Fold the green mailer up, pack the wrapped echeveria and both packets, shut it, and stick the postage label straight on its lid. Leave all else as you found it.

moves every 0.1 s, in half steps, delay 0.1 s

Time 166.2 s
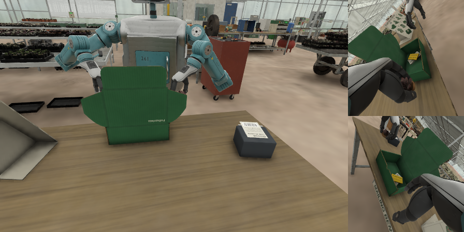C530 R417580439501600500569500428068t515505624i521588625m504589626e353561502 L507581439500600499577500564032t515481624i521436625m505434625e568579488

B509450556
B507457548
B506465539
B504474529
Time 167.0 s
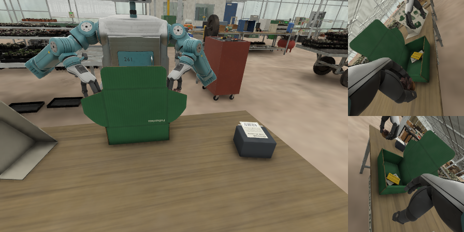C530 R414580425501600500583500444068t515505624i521588625m504589626e337561470 L502581444500600500561500579032t515481624i521436625m505434625e549579507

hold
hold
hold
hold
L482502484500498500500
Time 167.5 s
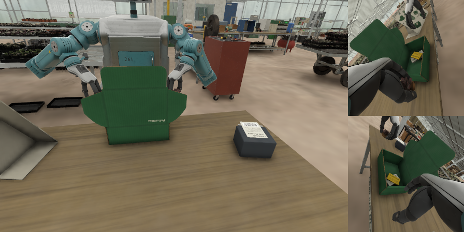C530 R415580425501600500583500444068t515505624i521588625m504589626e337561470 L502581444500600500561500579032t515481624i521436625m505434625e549579507

L464504465500496500500
L446508447498492502500
L435508437498492502500
L430508435498492502500t500493499i499504499
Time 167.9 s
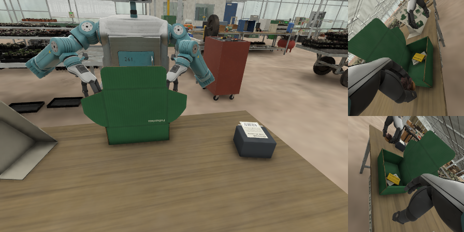C530 R415580425501600500583500444068t515505624i521588625m504589626e337561470 L496582438500600499559500581032t515481624i521436625m505434625e544579501

L432512435498492502500t500492499
L439530442498492502500i499505498
L452550452498492502500
L471570472i500505499
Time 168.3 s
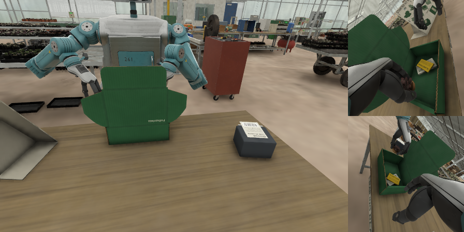C530 R415580425500600500583500444068t515505624i521588625m504589626e337561470 L482585424499600499554501584032t515481624i521436625m505434625e532579491

L489582489
L498588498
L500586502498500500500
L500566502
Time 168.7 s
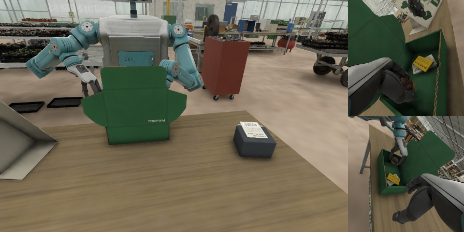C530 R415580425501600500583500444068t515505624i521588625m504589626e337561470 L478601421499600499552502585032t515481624i521436625m505434625e529584495

L500544500i500504499
L502526500t500494500i500503499
L502518500
L500510500m500502499
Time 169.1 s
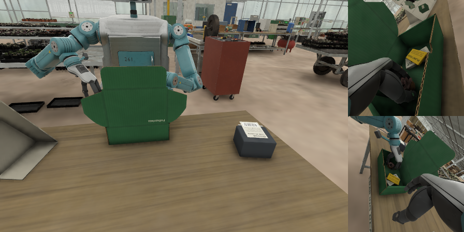C530 R415580425501600500583500444068t515505624i521588625m504589626e337561470 L478612421499600498552502585032t515481624i521436625m505434625e529587499

hold
Lt500492499i500504499
hold
Lt500493499i500503499
L500502500t500498500i500501500m500501500
L500498500t500501500i500499500m500499500
Lt500502500i500499500
Lt500502500i500498500m500498500
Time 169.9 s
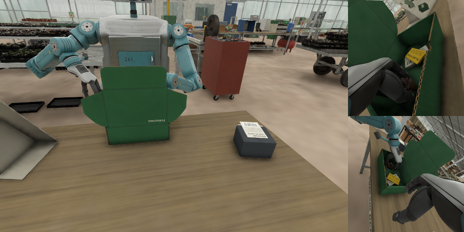C530 R415580425501600500583500444068t515505624i521588625m504589626e337561470 L478613421499600498552502585033t515482625i521435625m505433625e529587499

Lt500503500i500497500m500497500
Lt500505500i500492500m500492500
Lt500509500i500485500m500487500
L500498500t500509500i500484500m500486500
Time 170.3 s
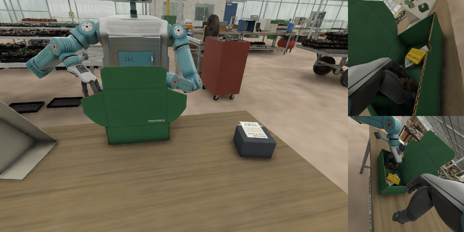C530 R415580425501600500583500444068t515505624i521588625m504589626e337561470 L478613421499600498552502585040t515486625i521432625m505429625e529587499

L500490500t500505500
L500482500t500500499
L500472500
L500464500
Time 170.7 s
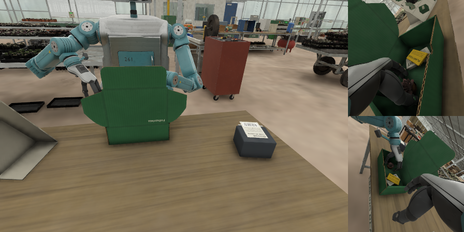C530 R415580425501600500583500444068t515505624i521588625m504589626e337561470 L478610421499600498552502585062t515492624i521416625m504415625e529586499

L500450500
L500438500
L500424500
L504416502500502502500
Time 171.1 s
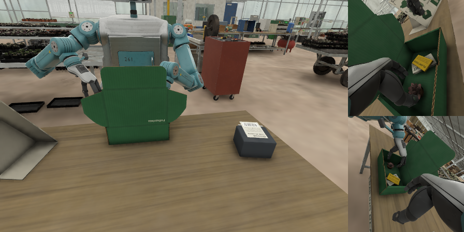C530 R415580425501600500583500444068t515505624i521588625m504589626e337561470 L478599421499600498552503585061t515491624i521416625m504415625e529584495

L525418511493506505500
L546430520489512507500
L555450525489514507500
L548468522489512507500
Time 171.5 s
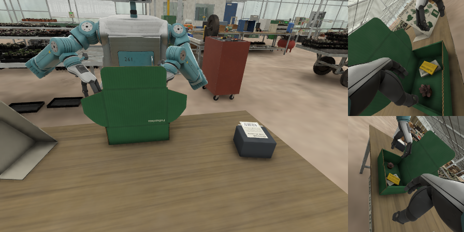C530 R415580425501600500583500444068t515505624i521588625m504589626e337561470 L484582423495600492557509582061t515491624i521416625m505415625e534579492

L528484514493508505500
hold
hold
hold
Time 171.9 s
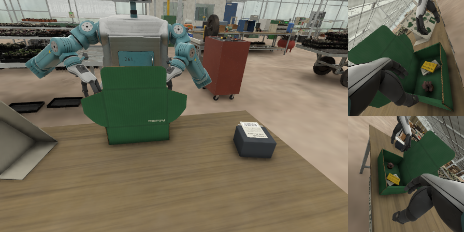C530 R415580425501600500583500444068t515505624i521588625m504589626e337561470 L489579426491599488561514578061t515491624i521416625m505415625e540579496

R505486489502508496500t500506500i500494500m500494500 L510498499498502504500t500493500i500505500m500505500
R509470475507516491500t500512500i500489500m500489500 L522496499495506507500e508506515
R515458464510522485500t500512500i500488500m500488500 L535494496493510509500i500505500
R518450456510526483500t500511500i500489500m500489500 L539492495491512511500t500495500i500505500m500505500
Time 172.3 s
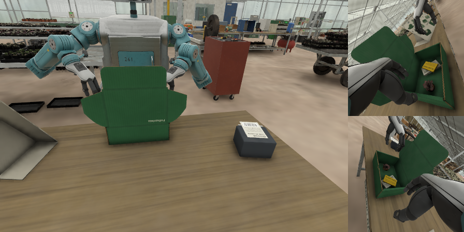C530 R416576422505600503578498438053t515512624i521580625m504581626e339561468 L492579426488598487562518576052t515486624i521420625m505419625e541579498

R516446452510530481500t500502500i500498500m500499500 L541490495488514513500i500505500m500505500
R518444452512530481500t500499500i500499500m500498500 L543490497488514513500t500497500i500505500
R518446454512530481500t500503500i500498500m500498500 L543490497488512513500t500497500i500505500m500505500
R518446454512530483500t500503499m500497499 L543492495488512513500t500497500i500505500m500505500
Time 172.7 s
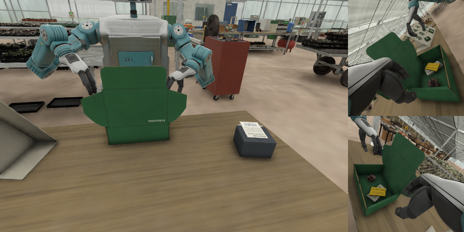C530 R420565412520598510563495422043t515517624i521575625m504576626e345559462 L500576424478595480567530568042t515482624i521426625m505424625e546579503

R516446454510530483500t500502500i500498500m500498500 L543492495488514513500t500497500i500505500
R518446454510530481500t500502500i500499500m500498500 L541492497488514513500t500497500i500505500m500504500
R518446454510530481500t500506499i500496499m500497499 L541490495488514513500t500497500i500505500m500504500
R518446454510530481500t500501500i500499500m500499500 L543490495490514513500t500496500i500505500m500504500
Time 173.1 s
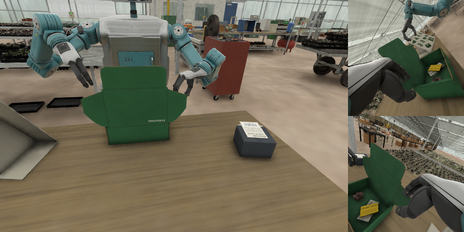C530 R425553402535593512543495410037t515521624i521572625m504572625e352555455 L509574423466591475570542558033t515479624i521432625m505430625e548579506

R522446454512530481500i500501500m500501500 L543492493490512513500i500505500m499504500
R529450459512530483500 L542494489488512513500t500496500i500505500m499504500
R556464475508524487500 L539496477489512511500i500505500m500504500
R580480490503516490500 L537498464491512509500t500496500i500506500m500505500
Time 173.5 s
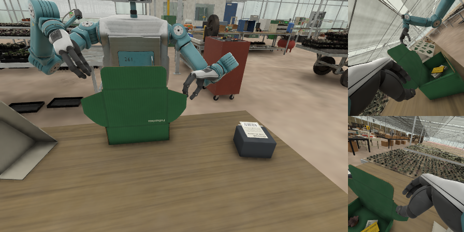C530 R431542393549586511523500403036t515522624i521572625m504572625e360550449 L517573421455585471571553547024t515475624i521438626m504435625e550578506

R594494506 L526504451495508507500t500496500i500506500m500505500
R599504515 L513508443t500496500i500506500m500505500
R600508519500500500500 L504510440t500496500i500506500m500505500
R598508519 L502510440t500496500i500506499m500505500
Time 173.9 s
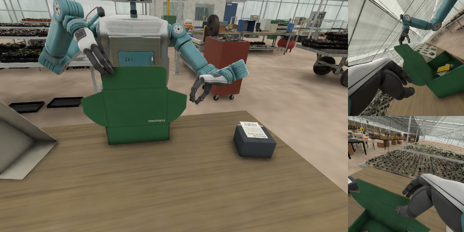C530 R451541394552585510518500402036t515521624i521572625m504573625e373548445 L522573411450582471570558541013t515471624i521445626m504441625e548573497

R594508518 L488510448t500496500m500505500
R589510517 L475506459t500496500i500502500m500505500
R581514516 L463502473t500496500m500505500
R573516513 L458500485t500496500
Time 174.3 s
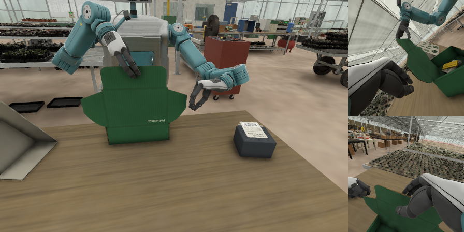C530 R471543398552585510518501402036t515521624i521572625m504573625e388547444 L518575400450582471571557542003t516466624i521449626m504447625e544567487

R559516512 L461502491t500496500
R545512510 L469500494t500496500
R524508505 L482500498t499496500
R508502501 L494500499t499496500
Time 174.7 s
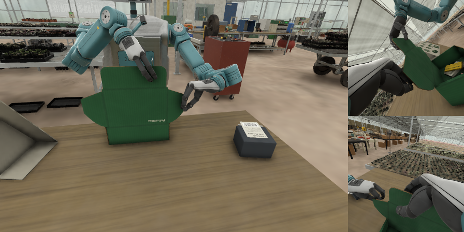C530 R482546400552585510518501402036t515521624i521572625m504573625e397547445 L511575399451582471571557542000t516462624i521449626m504449625e540569486

Lt500497500i500501499
Lt501496499i499504499m500502500
Lt501494498i499505498m500502499
Lt500497499i500504499
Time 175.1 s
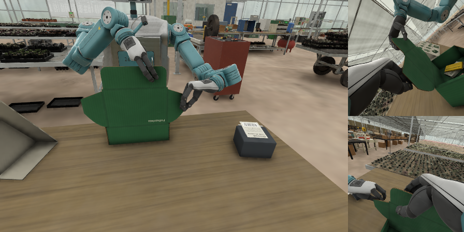C530 R483546400552585510518500402036t515521624i521572625m504573625e398547445 L511575398451582471571557542000t515459624i521449626m504450625e540569486

hold
L502498500i500503499
hold
hold
hold
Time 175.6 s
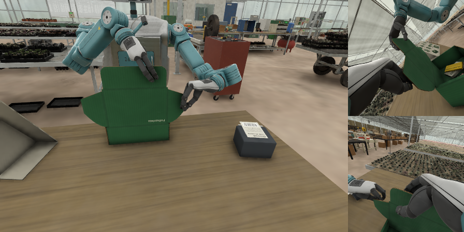C530 R483546400552585510518500402036t515521624i521572625m504573625e398547445 L511575399451582471571557542000t515459624i521449626m504451625e540569486

Rt500505500i500496500m500495500
hold
R502500498i500496500m500495500 L502500502
Rt500504500i500496500m500495500
R502500500502500500500t500503500i500496500m500495500
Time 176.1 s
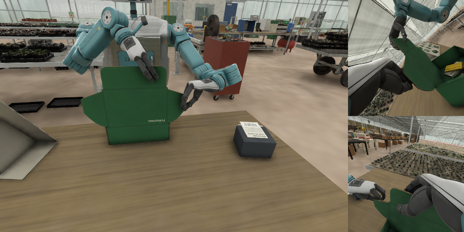C530 R483546400552585510518500402027t515526624i521568625m504567625e398547445 L511575399451582471571557542000t515459624i521449626m504451625e540569486

Rt500504500i500496500m500495500 L502502500
Rt500504500i500495500m500495500
Rt500504500i500496500m500495500
Rt500504500i500495500m500495500
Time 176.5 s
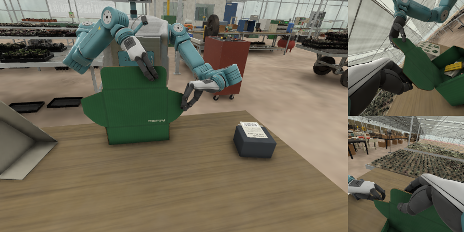C530 R483546400552585511518501402017t515530624i521563625m504561625e398547445 L511575399451582471571557542000t515459624i521449626m504451625e540569486

Rt500504500i500495500m500495500
Rt500504500i500495500m500495500
Rt500504500i500495500m500495500
Rt500504500i500495500m500494500
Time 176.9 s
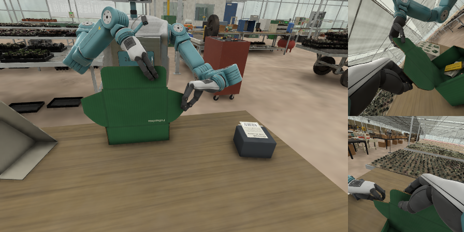C530 R483546400552585511518501402006t515535624i521557625m504555626e398547445 L511575399451582471571557542000t515459624i521449626m504451625e540569486

Rt500504500i500495500
Ri500495500m500499499
Rt501510496i500494497m500496497
R500500498t502520492i499488494m501493496
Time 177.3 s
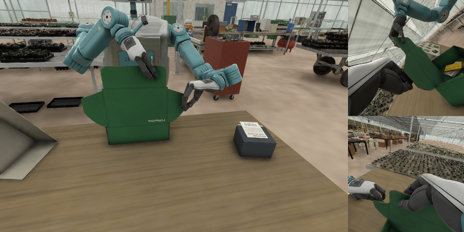C530 R483546400552585511518501402001t515537625i521552626m504553626e398547445 L511575399451582471571557542000t515459624i521449626m504451625e540569486

Rt503527487i498484491m501490495
R500498500
Rt503526488m500490495
hold
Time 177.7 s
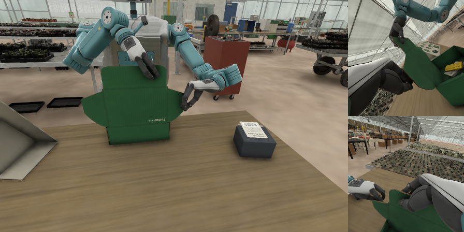C530 R483546400552585511518501402000t517538624i526550624m504551625e398547445 L511575399451582471571557542000t515459624i521449626m504451625e540569486

hold
hold
R500504500
R500510500498500500500
R500516500
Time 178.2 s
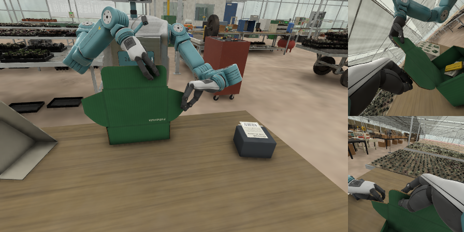C530 R483546400552585511518501402000t517538624i527549624m503551625e398547445 L511575399451582471571557542000t515459624i521449626m504451625e540569486

R500518500i493485492 L500500502
R500518500 L502500514
L505500527500502502500
Rm502490495 L501502540497502506500t501497499
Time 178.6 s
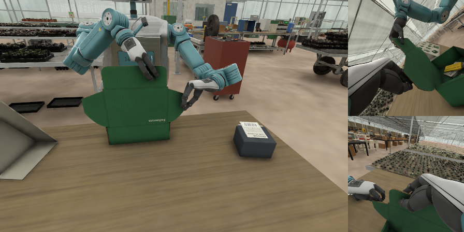C530 R483547400553584509518499402000t517539624i521551624m503551625e398548445 L511575400451582471571557542000t515459624i521449626m504451625e541570487

Ri500485493 L496502550495502507500
L485502555495502509500
L477502552495504509500
Rt500526488i496484492 L466502544495504509500
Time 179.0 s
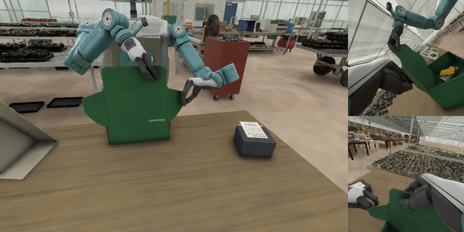C530 R483547400553584509518499402000t518539624i523551625m503551625e398548445 L510575410447579469568562539000t515459624i521449626m504451625e542577496

L459502535495504511500
L450502526495502511500
L447502517495502509500
L443502507497498506500
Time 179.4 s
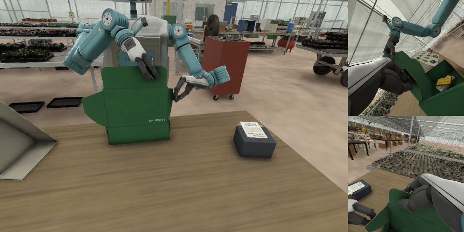C530 R483547400553584509518500402000t518539624i523551625m503551625e398548445 L502575418441573467564568535000t515460624i521450625m504451625e539584504

L442502497499494504500
L445502485500490502500
L448502477500488502500
L454502468500488500500m500499501
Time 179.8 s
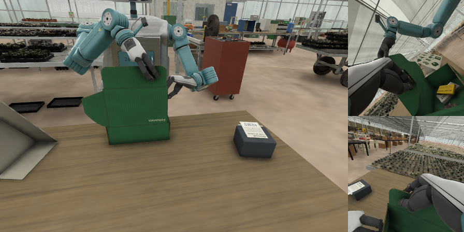C530 R483547400553584509518499402000t518539624i523551625m503551625e398548445 L490575418440571463561571537000t515460624i521450626m504452624e533588505

L459502460500490500500
Rt499526487i496483491m502489494 L471500460500490500500
L482500465500492500500
L491500479m500499500
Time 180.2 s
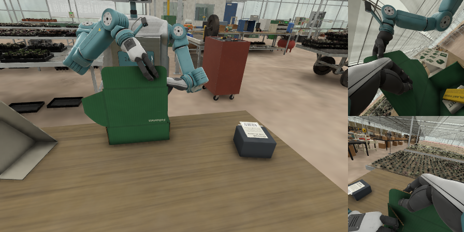C530 R483547400553584509518499402000t518539624i523551625m503551625e398548445 L482575412442571459558571541000t515460624i521450626m504452624e528589502

Rt500526488i498484492m504488493 L497502492500498500500
hold
hold
L510502517500502500500t500498499i500500499m500496501
